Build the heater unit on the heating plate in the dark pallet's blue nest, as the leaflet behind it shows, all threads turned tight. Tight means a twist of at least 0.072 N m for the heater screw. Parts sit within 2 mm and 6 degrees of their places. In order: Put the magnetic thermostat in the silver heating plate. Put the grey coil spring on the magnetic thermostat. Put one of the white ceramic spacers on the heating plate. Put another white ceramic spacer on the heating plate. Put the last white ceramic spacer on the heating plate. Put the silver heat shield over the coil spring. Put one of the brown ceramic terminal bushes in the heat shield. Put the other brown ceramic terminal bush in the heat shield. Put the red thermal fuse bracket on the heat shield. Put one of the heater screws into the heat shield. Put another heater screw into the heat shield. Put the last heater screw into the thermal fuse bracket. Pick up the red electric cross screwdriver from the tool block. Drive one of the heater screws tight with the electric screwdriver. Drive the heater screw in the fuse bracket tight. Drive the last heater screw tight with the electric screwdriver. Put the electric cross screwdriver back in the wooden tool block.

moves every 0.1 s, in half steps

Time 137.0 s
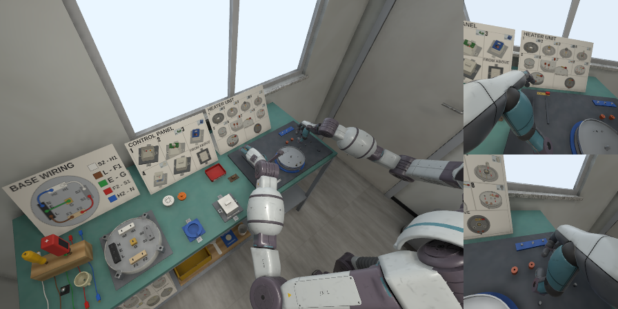C551 R613748487465594501505501600018t524531633i526583635m508555593e733722410 L548726428542577549576500435119t521541632i530343633m506342634e540710270

R474532501t500501500
R478530501
R482524502
R488514500
hold
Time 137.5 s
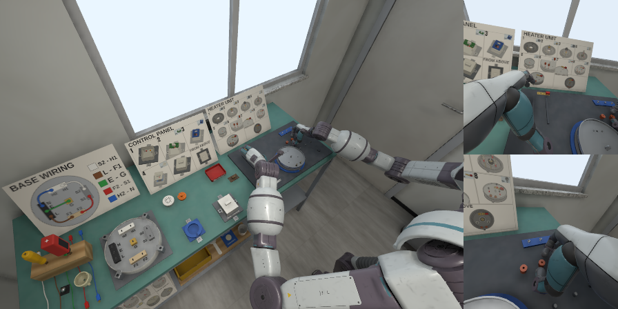C551 R608755488466594501505500600017t524532633i526584635m509555593e728724408 L548726428542577549576500435119t521541632i530343633m506342634e540710270

hold
hold
Rt500503500i500497500
Rt500505500i500496500
Ri501496500
Ri501496500
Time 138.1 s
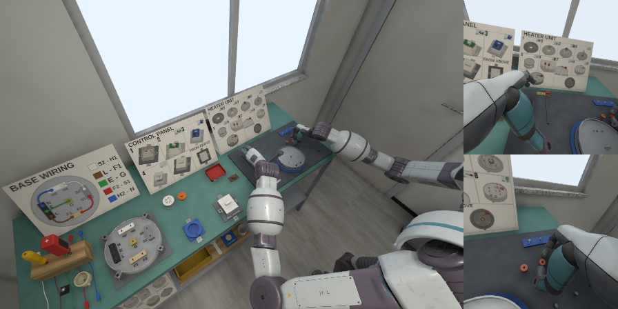C551 R608755488465594501505500600011t524536633i526580635m509555593e728724408 L548727428542577549576500435119t521541632i530343633m506342634e540710270

Ri501496500
Rt500501500i500496500
Rt500502500i500496500
Rt500503500i500496500
Rt500504500i501496500
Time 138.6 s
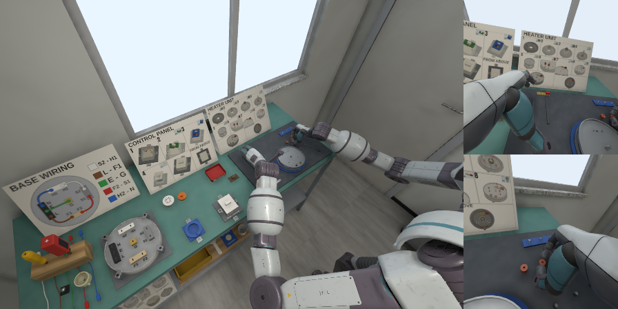C551 R608755488465594501505500600005t524539633i527574635m509555593e728724408 L548727428542577549576500435119t521541632i530343633m506342634e540710270

Rt500504500i501496500
Rt500499500i500501500
Rt500501499i500499499m500500499
Rt500503498i500497498m500499496
Rt500505498i500495498
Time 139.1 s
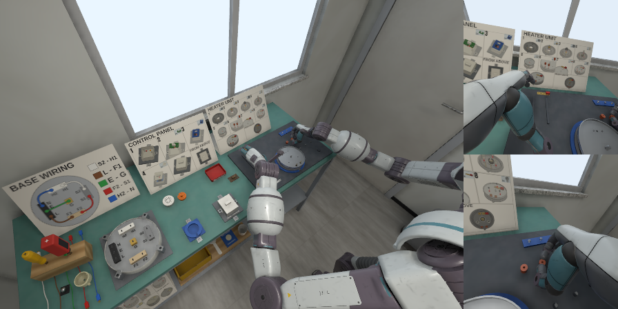C551 R608755488465594501505500600002t524540633i527573635m509554590e728724408 L548727428542577549576500435119t521541632i530343633m506342634e540710270

R500486500m500500496
R500460500t501505498i501495498m500500496e502488516
R500432494500502500500m500500496e499484520
R501416480500504500500m500500496e496484518
R499424454500512500500i501495498m500500496e488498502
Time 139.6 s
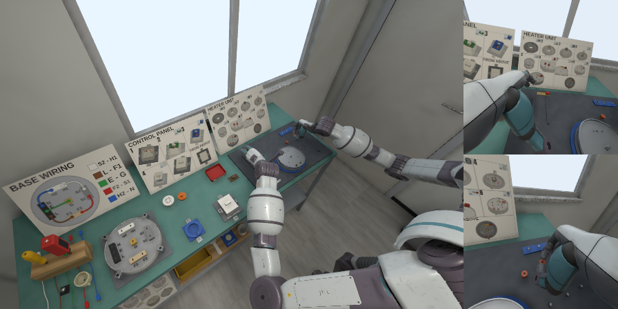C551 R608741485465594503507500600001t525541632i527572635m509554584e728721411 L548726428542577549576500435119t521541632i530343633m506342634e540710270

R500452422500524500500t500504499m500500496e479518479
R499482398498532498500e471536459
R499494388498534498500m500501497e465542451
R499498386498534498500e459540449
R501504386500534498500e457540445
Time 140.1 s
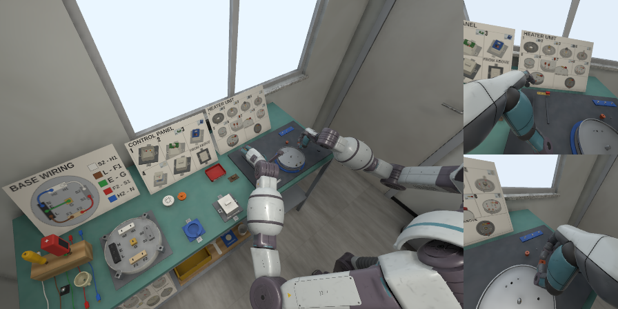C551 R609736459467594512534501594002t525541633i527572635m509555579e722729402 L548727428542577549576500435119t521541632i530343633m506342634e540710270

R499502386500534498500e451538445
R499500388498534498500e447534445
R498508404498530498500e455528451
R498520436498520498500e471520457
R499524468498510496500e485514470
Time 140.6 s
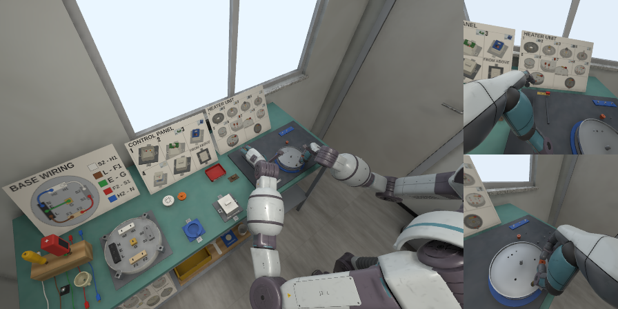C551 R609738437470594519555500583002t525541633i527572635m509555579e712737388 L548726428542577549576500435119t521541632i530343633m506342634e540710270

R500514488
hold
hold
hold
R500502500496500498500e487510478
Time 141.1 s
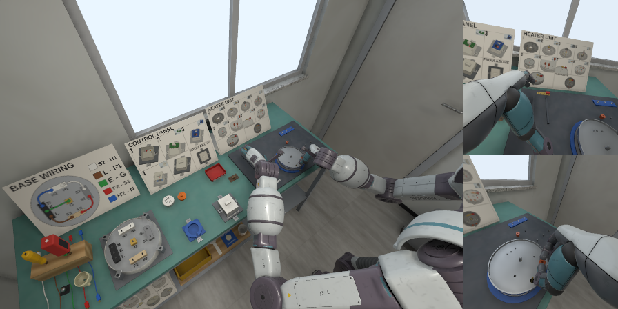C551 R609739436472594519556500583002t525541633i527572635m509555579e711738386 L548727428542577549576500435119t521541632i530343633m506342634e540710270

R502506502490500494500e461526441
R502510500488500494500e456528431
R500512500e475516457
R500510500
R502512502
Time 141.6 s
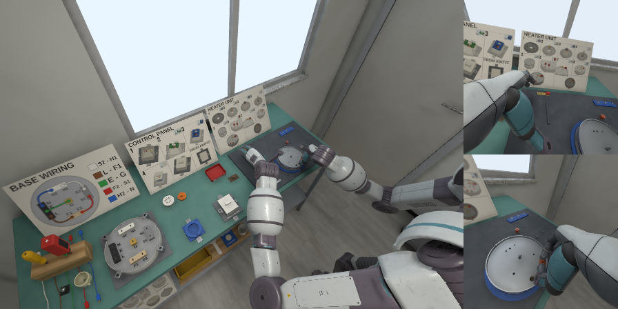C551 R609742436475596513556504583002t525541633i527572635m509555579e705742376 L548726428542577549576500435119t521541632i530343633m506342634e540710270

R502512500
R500510500
R498510500
R500512500
R500512500
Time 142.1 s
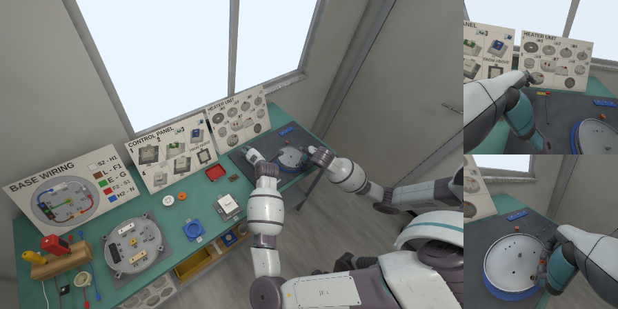C551 R609745436475596513556503583002t525541633i527572635m509555579e706743375 L548727428542577549576500435119t521541632i530343633m506342634e540710270

R500512500
R500508498504500500500
R500506498514500502500
R500502498516500504500
R502500498510500502500
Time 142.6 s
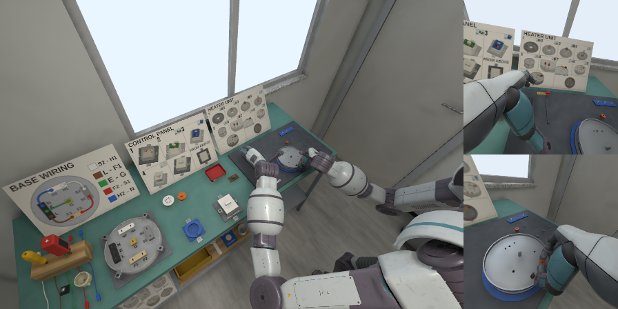C551 R609746436473594521556498583002t524541633i527572635m509555579e709743373 L548727428542577549576500435119t521541632i530343633m506342634e540710270

R500498500
hold
hold
Rt500502500i500497499
Rt501500500i500499500
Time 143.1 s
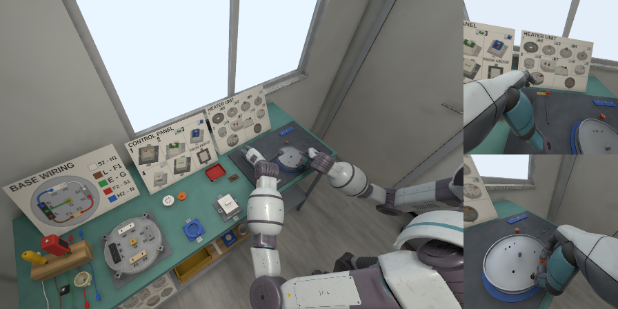C551 R609746436473594521556497583002t524541633i527572635m509555579e710743373 L548727428542577549576500435119t521541632i530343633m506342634e540710270

Rt500499500i500501500
hold
Rt500499499i500501499
Ri500501500
Rt500498500i500502500
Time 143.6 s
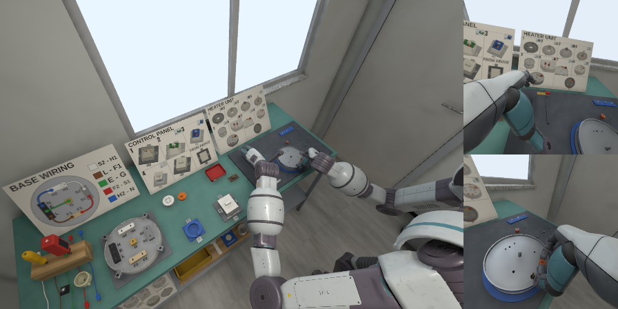C551 R609746436473594521556497583005t525539632i527574635m509555579e710743373 L548727428542577549576500435119t521541632i530343633m506342634e540710270

hold
Rt500499500i500503500m500499503
Rt500501500m500500507
Rm500498509
Ri499501500m500500508
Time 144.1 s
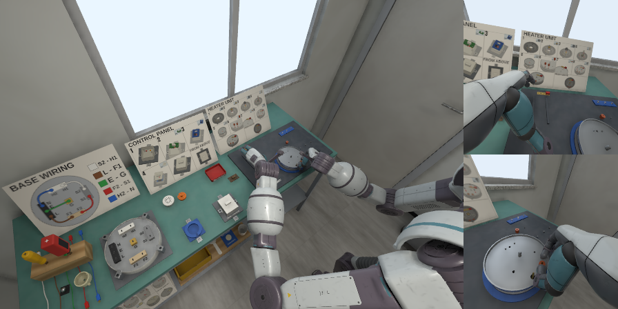C551 R609746436473594521556497583006t525539633i527577635m509553587e710743373 L548727428542577549576500435119t521541632i530343633m506342634e540710270

Rm500500506
R500488500t499497500i499504500m500501504
R500464500t499493501i499507500e490494516
R498444512500494500500t500493501e489488532
R497436534500484500500t500496500m500500501e497482548
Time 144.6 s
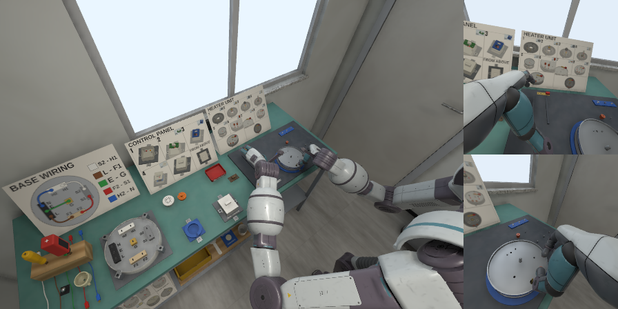C551 R609738438472594521554497584016t524532634i525584635m509554592e708742376 L548726428542577549576500435119t521541632i530343633m506342634e540710270

R497450558498470500500e519478556
R496472580498456500500e544474563
R496492592498448502500e562470566
R498500598498444502500e568466568
R498500598500444504500e566460568
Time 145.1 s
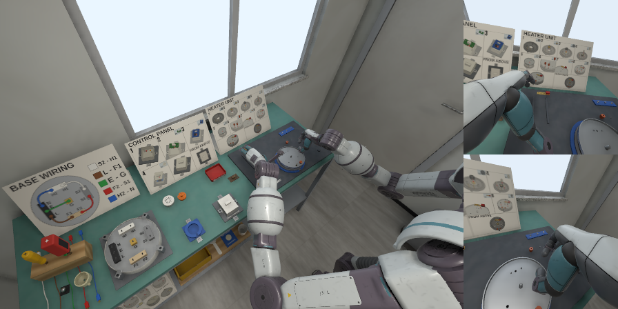C551 R607733458468594506515499599017t524532633i525584635m509554593e717735393 L548727428542577549576500435119t521541632i530343633m506342634e540710270

R495500600500444504500
R494508594498444502500
R496516588498446502500
R496530574498450504500
R498542562500454504500
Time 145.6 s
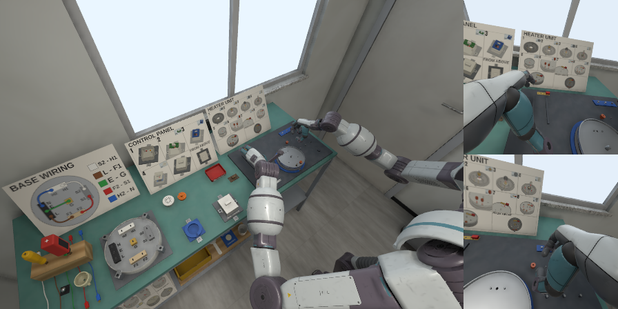C551 R605737479469594488468501595017t524532633i525584635m509554593e728723409 L548727428542577549576500435119t521541632i530343633m506342634e540710270

R499546548500460504500
R499544534500468504500
R499532522500478504500
hold
hold
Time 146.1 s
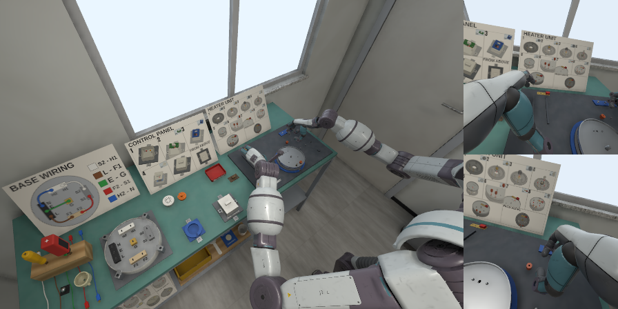C551 R605745485471594482449501586017t524532633i525584635m509554593e731719414 L548727428542577549576500435119t521541632i530343633m506342634e540710270

hold
hold
hold
hold
R500504500
hold
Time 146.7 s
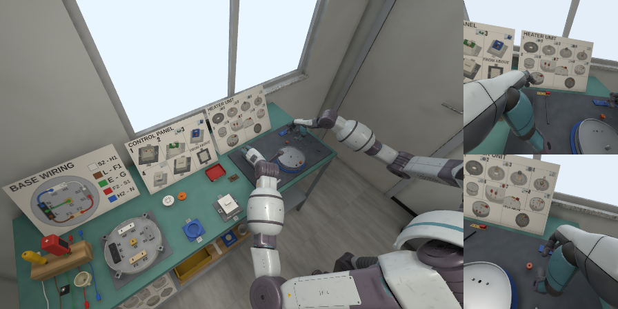C551 R605745485470594482450500586017t524532633i525584635m509554593e731719413 L548727428542577549576500435119t521541632i530343633m506342634e540710270

hold
hold
R490514494
R480528487
R474536485
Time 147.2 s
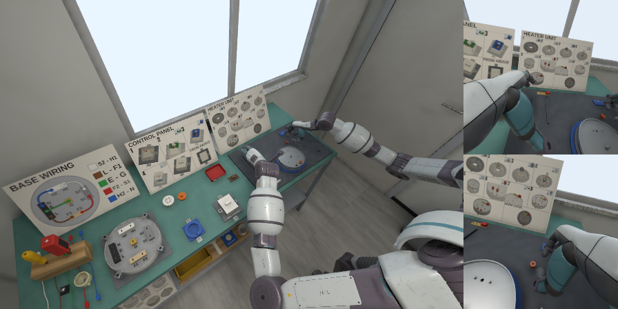C551 R603749483470594482449501586017t524532633i525584635m509554593e730720412 L548727428542577549576500435119t521541632i530343633m506342634e540710270

R476532487500498500500
R480528489
R484524490500500500500
R490514494
R496506498
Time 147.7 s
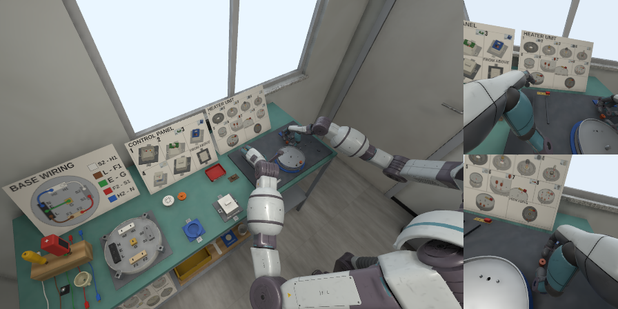C551 R598755481470594481449501586017t524532633i525584635m509554593e726722410 L548727428542577549576500435119t521541632i530343633m506342634e540710270

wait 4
R500498502
hold
hold
hold
Rt500501500i500498500
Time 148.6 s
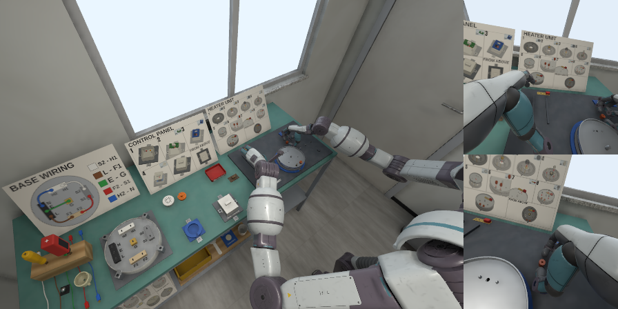C551 R598755481470594482449501586017t524532633i525584635m509554593e726722410 L548727428542577549576500435119t521541632i530343633m506342634e540710270

Rt500505500i500495500
hold
Ri500495500
Ri501495500
Rt500501500i501495500
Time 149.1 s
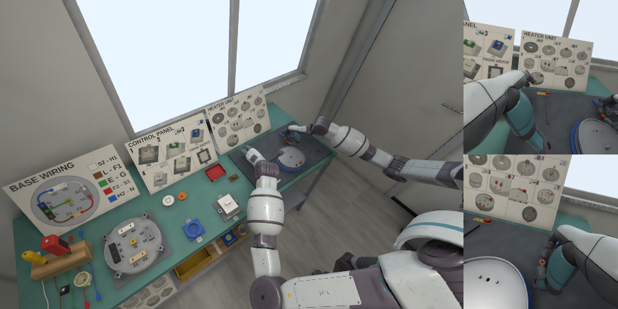C551 R598755481470594482449501586008t524537633i526577635m509554593e726722410 L548727428542577549576500435119t521541632i530343633m506342634e540710270

Rt500502500i501495500
Rt500503500i500495500
Rt500504500i500495500
Rt500499500i500499500
Rt500501499i500498499m500500499
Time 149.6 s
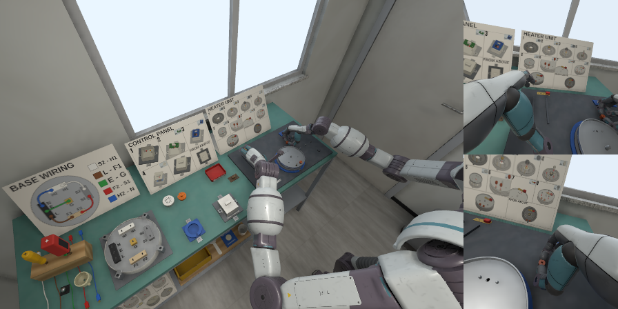C551 R598755481470594482449501586004t524538633i527572636m509554593e726722410 L548726428542577549576500435119t521541632i530343633m506342634e540710270

Rt501503498i501497497m500500496
R500496500t501505498i501495497
R500474500i501496498m500500496
R500448498t501506498i501495498m500500496
R500424486m500500496
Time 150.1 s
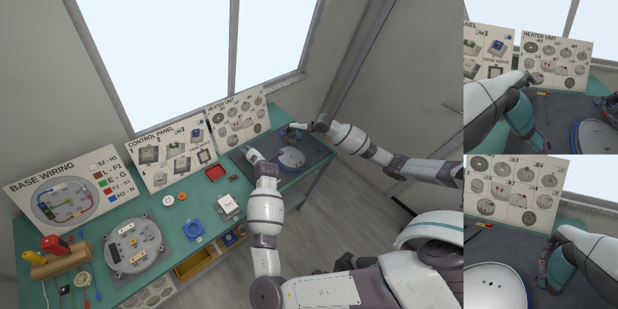C551 R598750481470594482449501586003t524540633i527572635m509554587e726721411 L548726428542577549576500435119t521541632i530343633m506342634e540710270

R501416470500496500500m500500496
R504436440500490500500i501494498m500500496e522490509
R504464412500484500500
R507490394498480498500m500500496
R507496392498480500500
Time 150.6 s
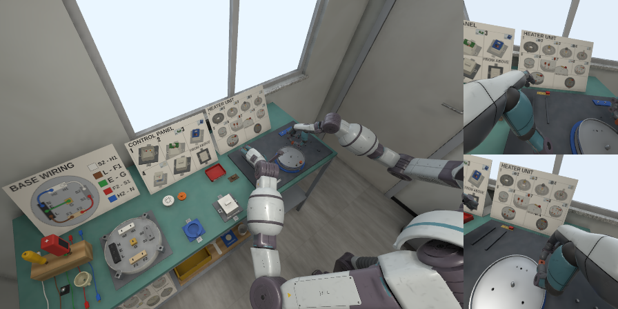C551 R600736462473594479440500580002t524540633i527571636m509555581e732721411 L548727428542577549576500435119t521541632i530343633m506342634e540710270

R507500392498480500500
R507502390498480500500m500501498
R507502392498482500500
R507504400498482500500
R504514424496486500500
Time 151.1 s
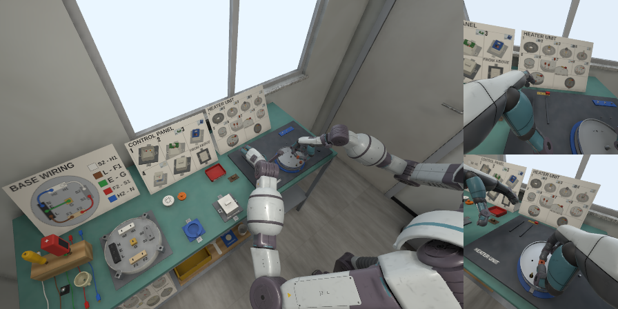C551 R602737435476594476428500570003t524540633i527571636m509556578e739724405 L548726428542577549576500435119t521541632i530343633m506342634e540710270

R501520454498492500500
R501518480
R500508494498498500500
hold
hold
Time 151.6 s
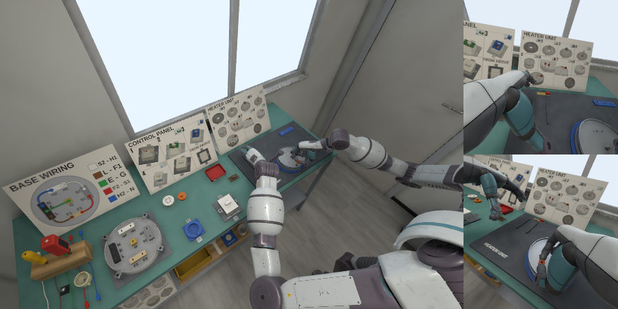C551 R602740431477594474427501568003t524540633i527571636m509556578e741725403 L548726428542577549576500435119t521541632i530343633m506342634e540710270

R500500500498500498500
R498504504490500496500
R496508508482500492500
R496512508484500494500
R498512504
